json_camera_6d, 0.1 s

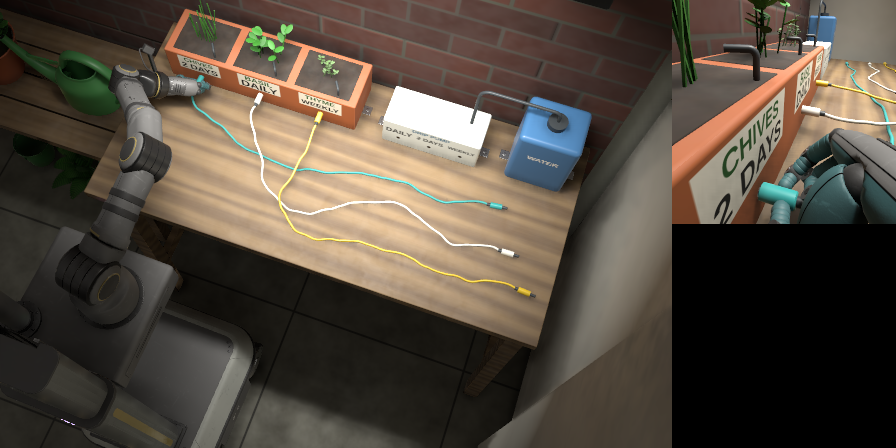R -343 -359 1976, 27 -28 92, 92 36 -16, 2, tips 12 28 89, 15 49 92, 6 38 53. Base. Camera 2570, -1 -38 -93
{"arm": {"position": [-0.343, -0.359, 1.976], "rotation": [0.282, -0.892, -0.352, 0.921, 0.355, -0.162], "gripper": 0.002, "thumb": [0.012, 0.028, 0.089], "index": [0.015, 0.049, 0.092], "middle": [0.006, 0.038, 0.053]}, "base": [0.000, 0.000, 0.000]}

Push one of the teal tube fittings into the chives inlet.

{"arm": {"position": [-0.341, -0.369, 1.979], "rotation": [0.279, -0.893, -0.352, 0.923, 0.351, -0.160], "gripper": 0.000, "thumb": [0.018, 0.049, 0.077], "index": [0.021, 0.027, 0.075], "middle": [0.006, 0.038, 0.053]}, "base": [0.000, 0.000, 0.000]}
